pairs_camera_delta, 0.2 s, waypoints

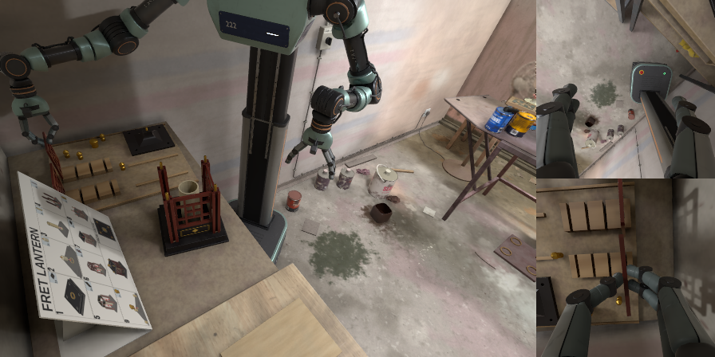R -729 -124 987, 0 85 53, -86 27 -44, 1, tips 0 -10 145, 12 8 147, -12 9 146. L 137 -39 984, -11 73 67, -93 -31 19, 126, tips 0 75 145, 12 -74 147, -12 -74 147. Base. Camera 1669, 11 -74 -67

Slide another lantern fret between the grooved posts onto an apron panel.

R: position x=+6 y=-38 z=-33 rotation rx=+0.0 ry=+0.1 rz=-0.1 grip=-1 thumb thumb_x=+0 thumb_y=+12 thumb_z=-6 index index_x=+0 index_y=-11 index_z=-4 middle middle_x=+0 middle_y=-9 middle_z=-4 | L: position x=+0 y=+0 z=+0 rotation rx=-0.1 ry=+0.0 rz=+0.0 | base forward=+0 left=+0 turn_left=+0.0
